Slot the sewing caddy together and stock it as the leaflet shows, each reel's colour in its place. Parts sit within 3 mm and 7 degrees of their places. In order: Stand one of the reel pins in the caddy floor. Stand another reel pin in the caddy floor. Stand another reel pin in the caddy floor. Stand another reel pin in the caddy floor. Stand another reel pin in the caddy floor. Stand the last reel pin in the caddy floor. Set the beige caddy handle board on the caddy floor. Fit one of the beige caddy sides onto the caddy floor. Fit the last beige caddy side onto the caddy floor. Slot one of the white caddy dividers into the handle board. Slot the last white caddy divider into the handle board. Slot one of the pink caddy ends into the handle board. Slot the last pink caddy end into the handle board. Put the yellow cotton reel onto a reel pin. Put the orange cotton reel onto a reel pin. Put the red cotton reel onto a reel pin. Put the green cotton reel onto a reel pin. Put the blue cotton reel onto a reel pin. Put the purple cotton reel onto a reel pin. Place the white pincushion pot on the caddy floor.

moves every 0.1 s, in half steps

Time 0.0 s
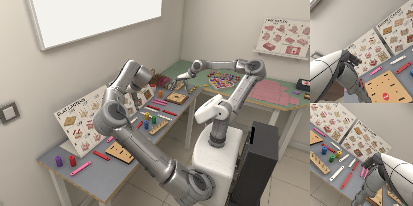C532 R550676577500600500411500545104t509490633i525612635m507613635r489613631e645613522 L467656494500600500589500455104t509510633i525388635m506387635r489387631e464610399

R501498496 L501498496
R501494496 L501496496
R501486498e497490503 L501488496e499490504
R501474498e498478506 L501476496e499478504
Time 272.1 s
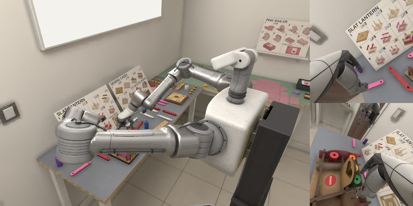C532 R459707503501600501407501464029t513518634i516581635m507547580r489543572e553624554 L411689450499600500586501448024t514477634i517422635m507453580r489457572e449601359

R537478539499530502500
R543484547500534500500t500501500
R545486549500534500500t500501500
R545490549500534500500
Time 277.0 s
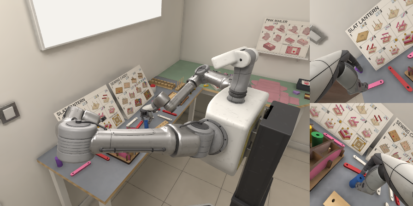C532 R490716539500600500414500550010t516532634i516571635m507547577r489544569e587640569 L411689450499600500586501448024t514477634i517422635m507453580r489457572e449601359

R502450501t503532487m500500497r500500497
R502444501t503532487m500500497r500500497
R502458499t503532487m500500497r500501497
R502478499t503532487m500500497r500501497
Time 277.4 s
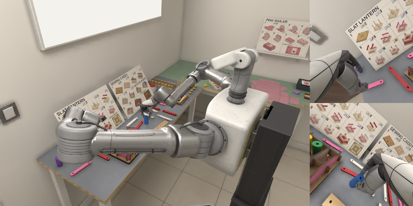C532 R490706539500600500414500550010t516532634i516571635m507547573r489544565e587633571 L411689450499600500586501448024t514477634i517422635m507453580r489457572e450601359

Rt503532487m500500497r500501497
Rt503532487m500500497r500501497
Rt503532487m500501498
Rr500498504
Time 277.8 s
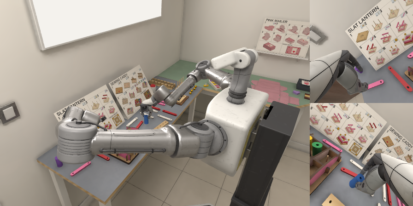C532 R490705539500600500414500550010t516532634i516571635m507547569r489545561e587633571 L411689450499600500586501448024t514477634i517422635m507453580r489457572e450601359

Rr500498504
Rr500498504
Rr500497503
hold
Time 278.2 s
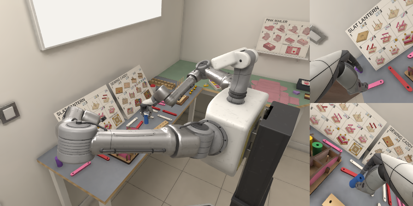C532 R490705539500600500414500550011t516532634i516571635m507548569r489542566e587633571 L411689450499600500586501448024t514477634i517422635m507453580r489457572e450601359

Rr500497502
hold
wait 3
R490480489
R478464473501500502500
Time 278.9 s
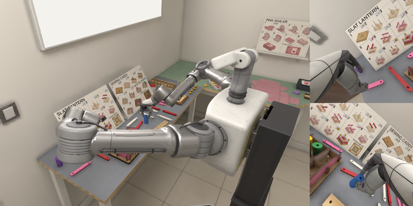C532 R489704538500600500414500550011t516532634i516571635m507548569r489539568e586632570 L411689450499600500586501448024t514477634i517422635m507453580r489457572e450601359

R462456455e444482483
R448456439e426482474
R440464430499500502500e419486468
R437474427
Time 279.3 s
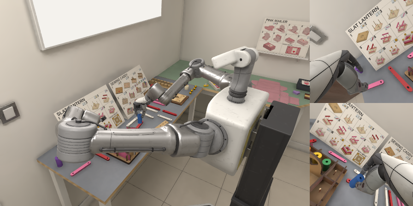C532 R478695526499600500414499550011t516532634i516571635m507548569r489539568e572629566 L411689450499600500586501448024t514477634i517422635m507453580r489457572e449601359

R440490430501498502500
R446502438
R466522458
R483530479e476524481
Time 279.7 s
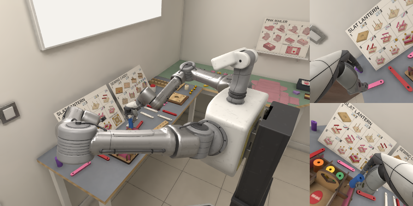C532 R466696513498600501413498550011t516532634i516571635m507548569r489539568e558632557 L411689450499600500586501448024t514477634i517422635m507453580r489457572e450601359

R496522493499500502500e490516491
Re497506497
R504500499
R504498499499500502500
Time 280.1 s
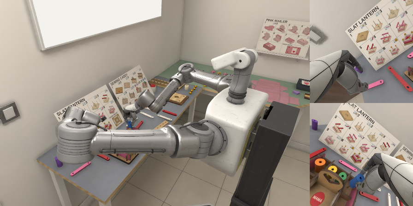C532 R465699512498600501413498550011t516532634i516571635m507548569r489539568e556634556 L411689450499600500585501448024t514477634i517422635m507453580r489457572e450601359

hold
hold
R504508501
R504516501500502500500
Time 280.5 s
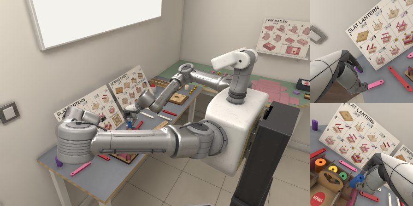C532 R465700512497600500413497550011t516532634i516571635m507548569r489539568e557634556 L411689450499600500586501448024t514477634i517422635m507453580r489457572e450601359

R502516501
R502512501
hold
hold
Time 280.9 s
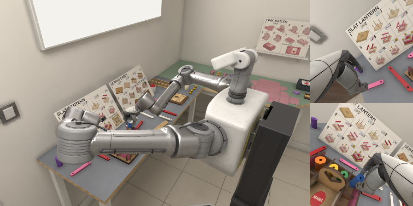C532 R465703512497600500414497551011t516532634i516571635m507548569r489539568e557637556 L411689450499600500586501448024t514477634i517422635m507453580r489457572e450601359

R504498501
hold
R502500501
R502508501
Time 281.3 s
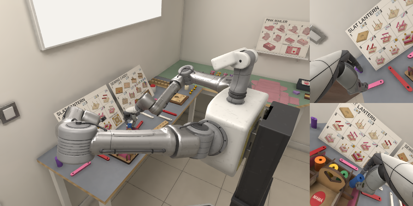C532 R465704512497600500414497551011t516532634i516571635m507548569r489539568e557637556 L411689450499600500586501448024t514477634i517422635m507453580r489457572e450601359

R504520501
R504530501
R502536501e496520493
R502532499
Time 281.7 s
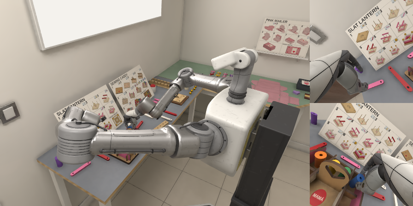C532 R465711512497600500414497551011t516532634i516571635m507548569r489539568e556641555 L411689450499600500586501448024t514477634i517422635m507453580r489457572e450601359

R502522499
R502512499
hold
R504498501
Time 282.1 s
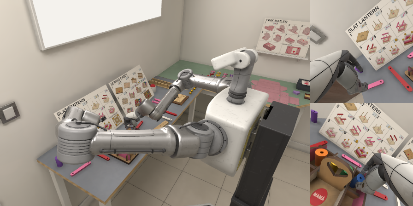C532 R465713512497600500414497551011t516532634i516571635m507548569r489539568e556643555 L411689450499600500586501448024t514477634i517422635m507453580r489457572e450601359

hold
Rt505524491i505475491r500498502
Rt501508498i501491498r500499501
Rt500499500i499500500r500501499
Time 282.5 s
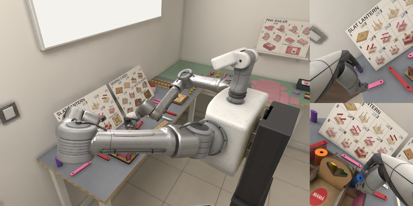C532 R465713512497600500414497551012t515531634i517571635m507548569r489538569e557643555 L411689450499600500586501448024t514477634i517422635m507453580r489457572e450601359

Ri499501500
Ri500501500
Rt500500499
Rt500498500i500502500
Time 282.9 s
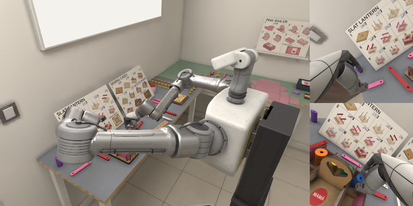C532 R465713512497600500414497551015t515530634i516574636m507548569r489539568e557643555 L411689450499600500586501448024t514477634i517422635m507453580r489457572e450601359

Rt499492500i500506500m500499503r500501501
Ri500507499m500500506r500502502
Rt499495500i500504500m500500507r500503503
Rt500499500i499500500m500500507
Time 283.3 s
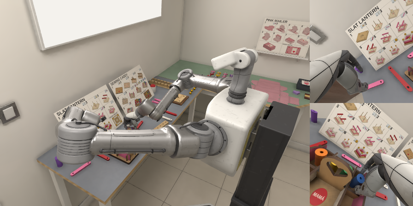C532 R465713512497600500414497551025t514523634i516580635m507547576r489542570e557643555 L411689450499600500586501448024t514477634i517422635m507453580r489457572e450601359

Ri500499500m500500505
Ri500499500r500501501
Rm500500502
hold
R502494501 L500498500t500502500i500497500
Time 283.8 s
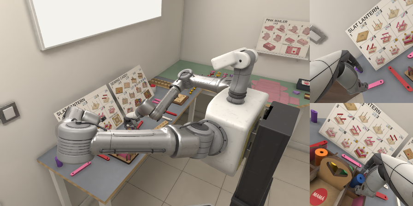C532 R465713512497600500414497551024t514523634i516579635m507547580r489543572e557643555 L411689450499600500586501448024t514477634i517422635m507453580r489457572e450601359

R502478501 L481504501
R505462503 L456510503
R521460516501502498500 L431518504t500501500
R537462531501504498500 L415526507500498500500
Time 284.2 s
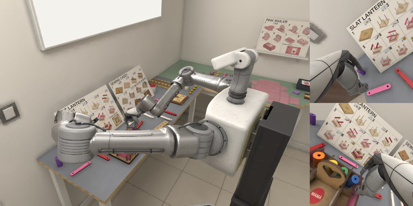C532 R468706514498600501414498551024t514523634i516579635m507547580r489543572e558639557 L399692451500600500586500448028t514479634i517419635m507453580r489457572e448604362

R554462545500506500500e548468536 L409528507
R568460557500506500500e563462542 L409530507
R575462561499506498500e576466543 L412532506
R574462563499506498500e577466537 L418536503501498502500
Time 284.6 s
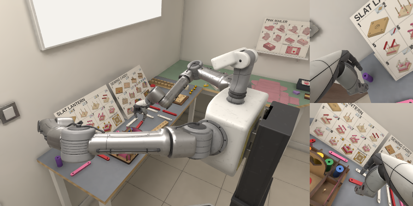C532 R482698526498600500417498555024t514523634i516579635m507547580r489543572e572632565 L379700453501600499586499449028t514479634i517419635m507453580r489457572e445614371

R574464563501506498500e582464534 L437536502
R576468564501506498500e583466530 L463532500
R578470564499508498500e588468526 L484520500
R578464564499508498500e592466520
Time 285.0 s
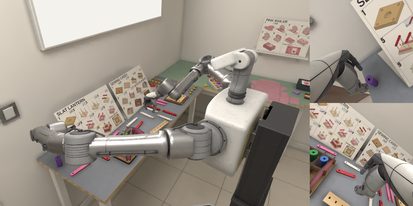C532 R496692538498600500419498559024t514523634i516579635m507547580r489543572e591624572 L371705453501600500586499449028t514479634i517419635m507453580r489457572e443623376

R578466564501506498500e591464514
R576472564501506498500e589462507
R576472566501506498500
R576472566501506498500
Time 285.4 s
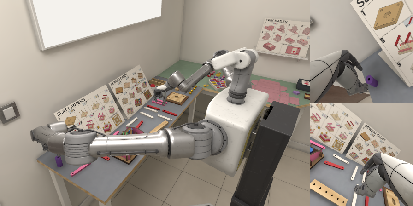C532 R514685554499600501422499563024t514523634i516579635m507547580r489543572e613616574 L371705453500600500586500449028t514479634i517419635m507453580r489457572e443623376

R576474566499508498500
R576476564499508498500
R575478561500506500500
R570482558500506500500
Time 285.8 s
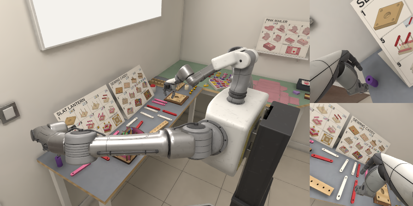C532 R529680566499600500425500567024t514523634i516579635m507547580r489543572e634610570 L371705453500600500586500449028t514479634i517419635m507453580r489457572e443623376

R554492545
R535502530501504498500
R519504515
hold
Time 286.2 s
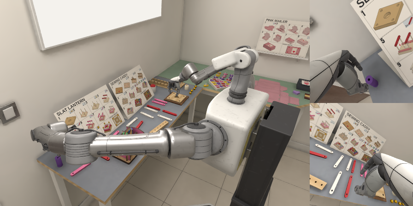C532 R537680574500600500427500569024t514523634i516579635m507547580r489543572e643607567 L371705453500600500586500449028t514479634i517419635m507453580r489457572e443623377

hold
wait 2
L502498499
R501498496
hold
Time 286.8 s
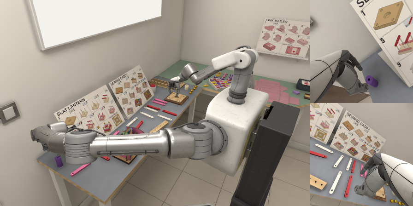C532 R537680573500600500427500569024t514523634i516579635m507547580r489543572e643607567 L371705453500600500586500449028t514479634i517419635m507453580r489457572e443623377

hold
hold
L504514501
L504530501
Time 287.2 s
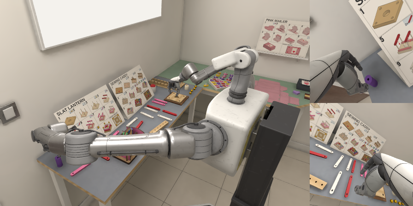C532 R537680573500600500427500569024t514523634i516579635m507547580r489543572e642607567 L371707453500600500586500449028t514479634i517419635m507453580r489457572e443623377

L504536501
L504534501
L502532499
L502524499
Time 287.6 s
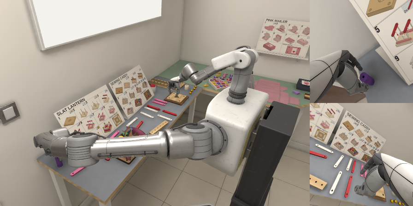C532 R537680573500600500427500569024t514523634i516579635m507547580r489543572e642607567 L371715454500600500586500449028t514479634i517419635m507453580r489457572e443628379

L504512499
L502504499500500500500
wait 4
L502496499
hold
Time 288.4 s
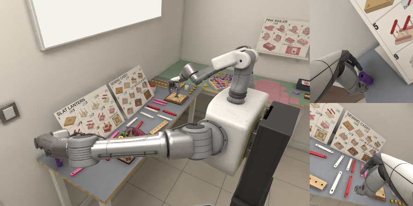C532 R537680573500600500427500569024t514523634i516579635m507547580r489543572e642607567 L371717454500600500586500449028t514479634i517419635m507453580r489457572e443630379

L502496499
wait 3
Lt500497500i499503500
Lt501496500i500505500
Lt501496500i500505500
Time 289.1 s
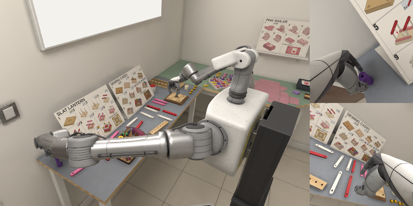C532 R537680573500600500427500569024t514523634i516579635m507547580r489543572e642607567 L371717454500600500586500449024t514477634i516421635m507453580r489457572e443629379

Lt501497500i500505500
Lt501497500i500505500
Li500505500
Lt501497500i500505500
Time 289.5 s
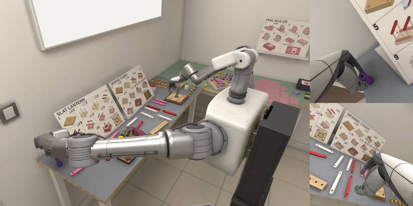C532 R537680573500600500427500569024t514523634i516579635m507547580r489543572e642607567 L371717454500600500586500449017t515473634i517428636m507453580r489457572e443630379

Lt501497501i500505500
Li500505500
Lt500495499i500506498
Lt502482495i503518494m500500497r500499497
